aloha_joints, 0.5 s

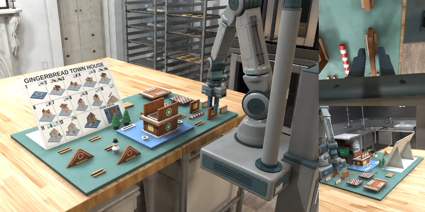R joints -15 11 -36 142 13 30 57, 343 -97 962, 0 0 -100, -100 -1 0, 22. Torso joints 554. Base. Camera -483 1089 1547, 66 -66 -37, -71 -71 0
[-0.265, 0.194, -0.635, 2.479, 0.232, 0.520, 0.994, 0.20, 0.554, 0.000, 0.000, 0.000]

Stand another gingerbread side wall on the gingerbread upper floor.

[-0.263, 0.194, -0.634, 2.480, 0.234, 0.519, 0.992, 0.08, 0.554, 0.000, 0.000, 0.000]
